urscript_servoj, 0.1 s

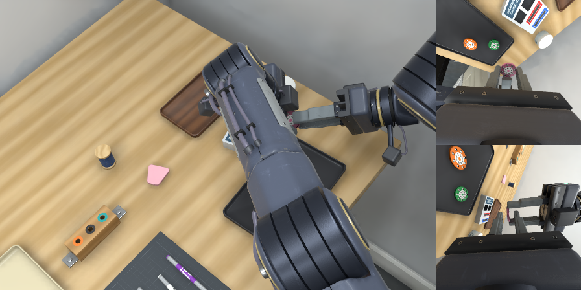R joints -35 57 -72 129 -49 -87 -74, 508 -191 135, 82 47 -32, 11 42 90, 24. L joints -30 64 3 52 7 68 62, 529 -178 139, -15 -43 -89, 56 -78 29, 35. Torso joints 536. Camera 240 301 922, 39 -39 -84, -80 -59 -9
servoj([-0.6138, 0.9897, -1.2484, 2.2563, -0.8496, -1.5125, -1.2882]) # right
rq_move(200) # right
servoj([-0.5224, 1.1204, 0.0568, 0.9140, 0.1219, 1.1804, 1.0876]) # left
rq_move(175) # left
set_torso([0.536])

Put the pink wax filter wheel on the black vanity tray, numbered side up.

servoj([-0.6095, 0.9524, -1.3011, 2.3047, -0.9122, -1.5523, -1.3083]) # right
servoj([-0.5228, 1.1183, 0.0558, 0.9165, 0.1192, 1.1835, 1.0850]) # left
rq_move(255) # left
